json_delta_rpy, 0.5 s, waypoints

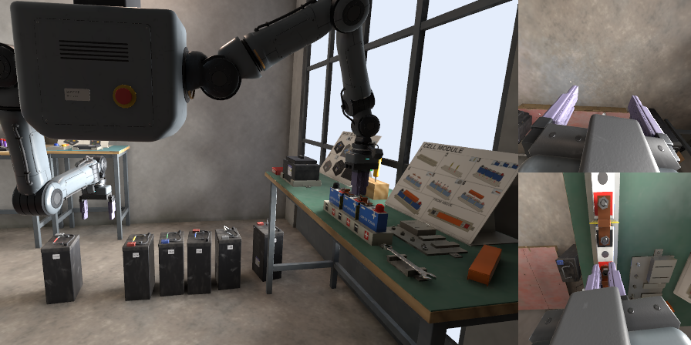R 178 -684 942, 0 0 -100, 29 -96 0, 16. L 454 259 751, 0 0 -100, 0 -100 0, 94. Base. Camera -770 -295 1175, 98 -7 -19, -6 -100 3

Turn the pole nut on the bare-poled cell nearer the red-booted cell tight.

{"right": {"position": {"x": -6.3, "y": 5.0, "z": 0.4}, "rotation": {"roll": 0.3, "pitch": -0.3, "yaw": 67.7}}, "left": {"position": {"x": -0.2, "y": -0.1, "z": -0.1}}}
